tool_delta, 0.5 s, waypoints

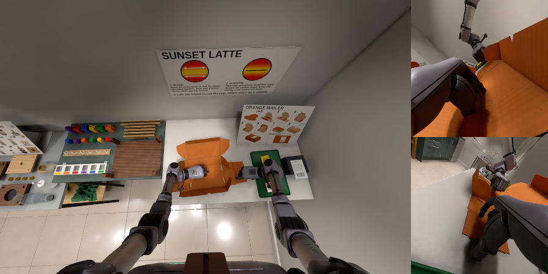R 244 970 95, -19 98 1, -98 -19 0, 32, tips 14 13 109, 24 77 110, 5 44 74, -11 40 66, -27 37 60. L 1 962 115, 51 84 17, -85 53 -9, 0, tips 21 -44 80, 20 -46 124, 5 -44 74, -11 -40 66, -27 -37 60. Base. Camera 976, 0 93 36, 100 0 0

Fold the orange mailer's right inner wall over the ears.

R504509491498501500485t502504499i500501501m500500500r500500499l500500500 L508511509497500500500t500500500i499515493m500500500r500500500l500500500 B500500500
